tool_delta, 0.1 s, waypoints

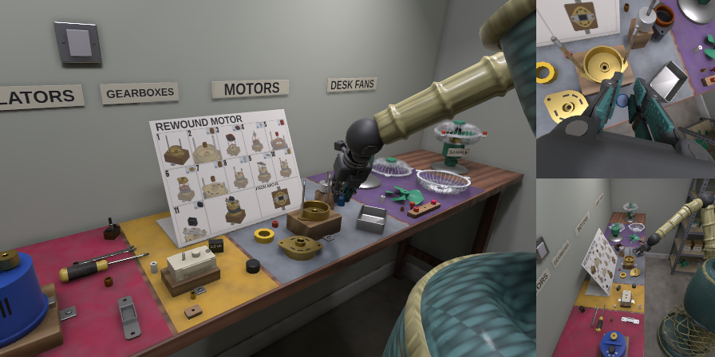R 217 358 847, -3 82 57, 100 -1 7, 21. Camera 518, 1 35 93, 100 -2 0

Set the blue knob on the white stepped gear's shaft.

R478449484508500490479
